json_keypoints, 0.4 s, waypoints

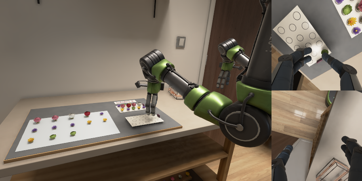R 558 -247 124, -1 0 -100, -42 91 0, 123, tips 0 -71 145, 12 70 146, -12 70 146. L 452 294 54, 1 0 -100, 77 -64 0, 25, tips 0 21 145, 12 -21 147, -12 -20 146. Base. Camera -140 607 337, 90 -35 -28, -35 -94 4
{"right": {"points": [558.9, -247.3, 243.6, 588.4, -312.2, 123.3, 528.2, -182.1, 123.8], "thumb": [0.0, -70.8, 145.4], "index": [11.5, 69.7, 146.5], "middle": [-11.5, 69.7, 146.5]}, "left": {"points": [451.2, 293.5, 174.5, 469.2, 279.5, 54.6, 434.7, 307.9, 54.4], "thumb": [0.0, 21.4, 145.3], "index": [11.5, -20.6, 147.0], "middle": [-11.5, -20.1, 146.3]}, "base": [0.0, 0.0, 0.000]}

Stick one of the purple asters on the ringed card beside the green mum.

{"right": {"points": [559.9, -247.1, 243.0, 589.5, -312.3, 122.7, 529.0, -181.4, 123.3], "thumb": [0.0, -71.0, 145.3], "index": [11.5, 70.4, 146.7], "middle": [-11.5, 70.4, 146.7]}, "left": {"points": [452.3, 294.4, 170.5, 469.2, 279.5, 50.5, 434.7, 307.9, 50.4], "thumb": [0.0, 20.9, 145.3], "index": [11.5, -20.9, 147.0], "middle": [-11.5, -19.5, 146.1]}, "base": [0.1, 0.1, 0.000]}
